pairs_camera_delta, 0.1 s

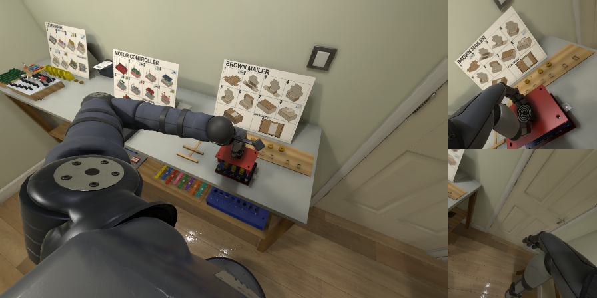R 545 274 150, 0 64 77, 62 -60 50, 96, tips 15 -12 123, 21 106 124, 4 106 125, -13 107 122, -28 104 102. L 51 9 638, 1 63 77, -44 70 -57, 35, tips 15 -21 124, 23 -71 126, 6 -71 126, -10 -43 55, -22 -42 51. Base. Head 38 50. Camera 621, 0 -64 -77

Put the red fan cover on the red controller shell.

R: position x=+0 y=+0 z=+0 | L: position x=+0 y=+6 z=+7 grip=-15 thumb thumb_x=+1 thumb_y=-16 thumb_z=-3 index index_x=-1 index_y=+6 index_z=-2 middle middle_x=+0 middle_y=+7 middle_z=-2 ring ring_x=+0 ring_y=+0 ring_z=+0 little little_x=+1 little_y=+1 little_z=+1 | base forward=+0 left=+0 turn_left=+0.0 | head pan=-0.2 tilt=+0.0
